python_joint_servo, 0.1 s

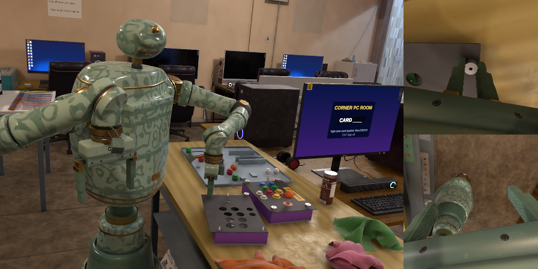R joints -41 77 70 131 157 -146 114, 274 -436 1111, 0 1 -100, -40 -92 -1, 110. L joints 82 31 -102 124 99 -98 143, 329 94 907, 0 0 -100, -30 95 0, 18. Torso joints 362. Base. Camera 742 -1028 1463, -37 89 -27, 91 40 7
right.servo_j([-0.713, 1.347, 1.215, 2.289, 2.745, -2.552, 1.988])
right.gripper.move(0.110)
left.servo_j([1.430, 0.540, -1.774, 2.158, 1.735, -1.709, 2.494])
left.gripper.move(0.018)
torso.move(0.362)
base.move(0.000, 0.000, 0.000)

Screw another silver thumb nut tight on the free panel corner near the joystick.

right.servo_j([-0.715, 1.349, 1.222, 2.287, 2.754, -2.558, 1.992])
left.servo_j([1.404, 0.541, -1.743, 2.160, 1.741, -1.747, 2.035])
left.gripper.move(0.000)
torso.move(0.360)
